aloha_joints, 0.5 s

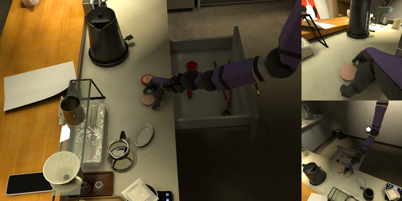R joints -75 3 65 12 -19 55, 158 495 152, -22 54 -82, 92 39 1, 47, tips 15 2 122, 15 93 122, 6 36 87, -8 31 78, -18 32 70. Torso joints 508. Base. Camera -870 399 1403, 63 6 -78, -1 -100 -8
[-1.318, 0.054, 1.132, 0.213, -0.328, 0.964, 0.51, 0.015, 0.002, 0.122, 0.015, 0.093, 0.122, 0.006, 0.036, 0.087, -0.008, 0.031, 0.078, -0.018, 0.032, 0.070, 0.508, 0.000, 0.000, 0.000]

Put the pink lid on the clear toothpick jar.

[-1.321, 0.065, 1.103, 0.216, -0.311, 0.966, 0.38, 0.015, 0.014, 0.122, 0.015, 0.082, 0.123, 0.006, 0.037, 0.087, -0.009, 0.031, 0.078, -0.017, 0.032, 0.070, 0.508, 0.000, 0.000, 0.000]
